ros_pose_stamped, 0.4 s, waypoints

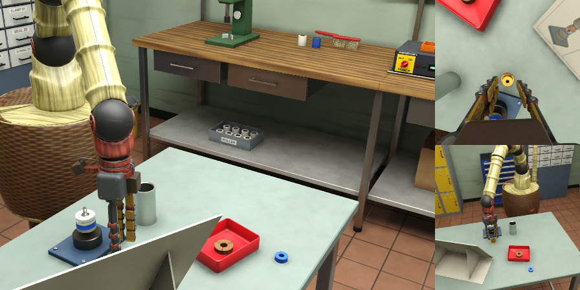R 424 -516 59, 0 0 -100, 3 -100 0, 45. Camera 789 -1364 704, -17 89 -42, 98 19 2
pose: {position: {x: 0.4242, y: -0.5157, z: 0.0585}, orientation: {x: 1.000, y: 0.017, z: 0.000, w: 0.001}}
gripper: {position: 0.0452}

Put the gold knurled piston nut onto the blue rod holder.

pose: {position: {x: 0.4246, y: -0.5154, z: 0.0456}, orientation: {x: 1.000, y: 0.017, z: 0.001, w: 0.003}}
